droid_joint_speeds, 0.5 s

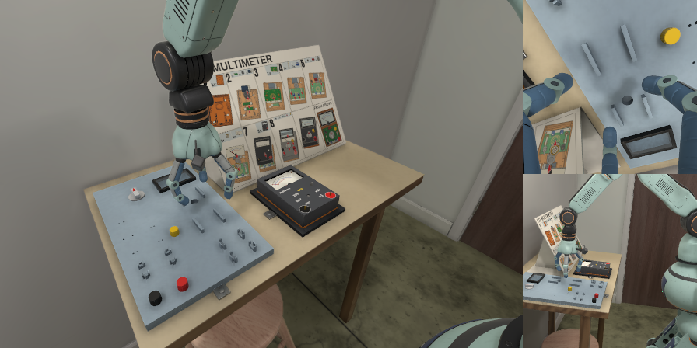R joints -14 41 94 -3 39 -27, 506 132 50, -1 -1 -100, 72 70 -1, 82, tips 0 -53 147, 41 24 146, -40 23 146. Torso joints 290. Camera 33 255 399, 73 -40 -55, -49 -87 -1

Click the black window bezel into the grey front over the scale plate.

[-0.01, 0.50, -1.04, 0.03, 0.54, -0.63, 0.39, 0.000, 0.000, 0.000, 0.011, 0.006, 0.001, -0.011, 0.006, 0.001, 0.000]
